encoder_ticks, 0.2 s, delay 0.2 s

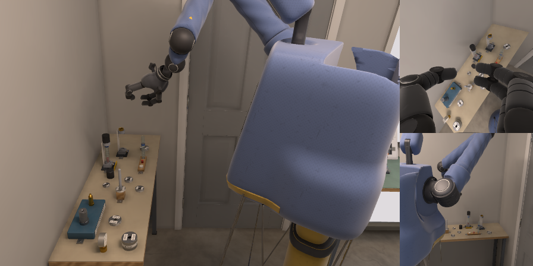R joints 132 11 -120 135 -68 -23 -29, 668 13 446, 69 3 -72, -34 -86 -37, 35, tips 0 -31 158, 15 27 160, -15 27 160. Torso joints 843. Base. Camera -164 943 913, 44 -78 -44, -86 -51 6
3551,2170,688,3588,1276,1783,1713,35,0,-31,158,15,27,160,-15,27,160,843,0,0,2048

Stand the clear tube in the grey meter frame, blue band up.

3474,2256,645,3585,1283,1736,1718,32,0,-28,159,15,26,161,-15,26,161,842,0,0,2048
